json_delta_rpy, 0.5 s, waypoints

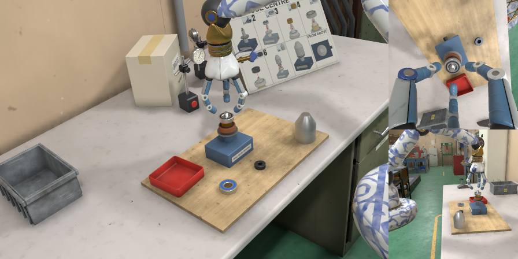R 582 -119 176, 0 0 -100, -27 96 0, 54, tips 0 -35 146, 30 17 146, -30 18 147. Base. Camera 190 803 736, 40 -75 -53, -91 -40 -12

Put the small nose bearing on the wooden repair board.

{"arm": {"position": {"x": 1.3, "y": 0.7, "z": -32.4}, "thumb": {"thumb_x": 0.0, "thumb_y": 0.3, "thumb_z": 0.0}, "index": {"index_x": -0.7, "index_y": -0.2, "index_z": -0.1}, "middle": {"middle_x": 0.1, "middle_y": 0.0, "middle_z": 0.1}}, "base": {"forward": -0.1, "left": 0.0, "turn_left": 0.0}}
